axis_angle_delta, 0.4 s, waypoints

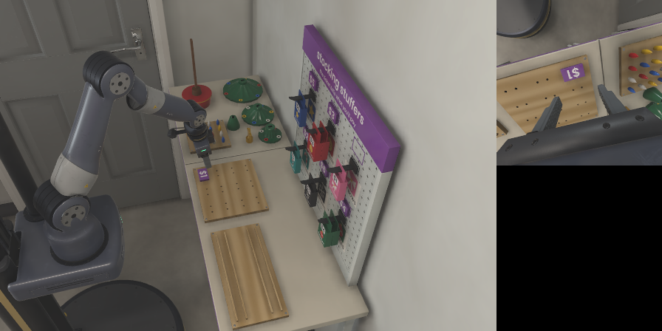R 482 256 98, 14 15 -98, -4 99 15, 69. Base. Camera 336 -869 1177, 18 68 -71, 97 -26 0

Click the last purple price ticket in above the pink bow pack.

position: -1.4 0.5 -5.0; rotation: -0.70 0.68 -0.23 12.4
base: 0.0 0.0 0.0
